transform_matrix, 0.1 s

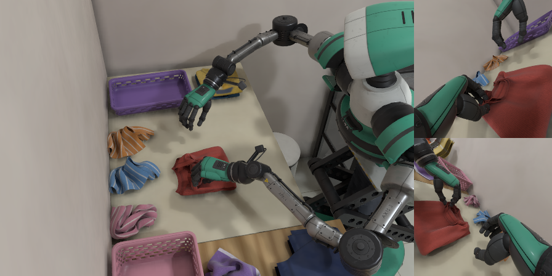R 580 -205 864, 27 20 -94, 75 57 34, 35, tips 15 22 124, 21 72 125, 4 72 125, -12 72 121, -28 74 110. L 592 -12 810, 37 -24 -90, -73 52 -44, 6, tips 15 -35 124, 21 -57 125, 4 -55 126, -13 -54 122, -28 -56 110. Base. Camera 734 790 1772, -14 -71 -69, -98 19 0
right matrix: -0.603 0.751 0.269 0.580 0.798 0.569 0.201 -0.205 -0.002 0.336 -0.942 0.864; gripper: 0.035; thumb: 0.015 0.022 0.124; index: 0.021 0.072 0.125; middle: 0.004 0.072 0.125; ring: -0.012 0.072 0.121; little: -0.028 0.074 0.110
left matrix: -0.570 -0.735 0.368 0.592 -0.822 0.515 -0.244 -0.012 -0.010 -0.441 -0.897 0.810; gripper: 0.006; thumb: 0.015 -0.035 0.124; index: 0.021 -0.057 0.125; middle: 0.004 -0.055 0.126; ring: -0.013 -0.054 0.122; little: -0.028 -0.056 0.110
base: 0.000 0.000 0.000

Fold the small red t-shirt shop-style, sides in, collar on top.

right gripper: 0.034; index: 0.021 0.071 0.125; middle: 0.004 0.071 0.125; ring: -0.013 0.073 0.121
left matrix: -0.571 -0.735 0.367 0.591 -0.821 0.516 -0.244 -0.012 -0.010 -0.441 -0.897 0.809; gripper: 0.000; thumb: 0.015 -0.039 0.124; index: 0.021 -0.052 0.125; middle: 0.004 -0.049 0.126; ring: -0.013 -0.048 0.122; little: -0.027 -0.050 0.109
